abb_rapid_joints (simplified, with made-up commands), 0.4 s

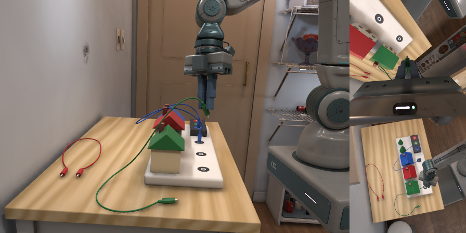R joints 16 2 16 120 16 57 -51, 432 50 210, 3 24 -97, -67 72 16, 12. Torso joints 502. Base. Camera 608 735 352, -14 -96 -24, -99 13 5
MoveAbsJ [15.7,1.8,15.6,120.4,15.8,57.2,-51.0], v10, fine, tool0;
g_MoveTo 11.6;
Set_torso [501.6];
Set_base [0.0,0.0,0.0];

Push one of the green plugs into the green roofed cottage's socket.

MoveAbsJ [21.6,2.2,10.1,135.4,41.0,42.3,-93.2], v200, fine, tool0;
g_MoveTo 0.0;
Set_base [0.2,0.0,0.0];
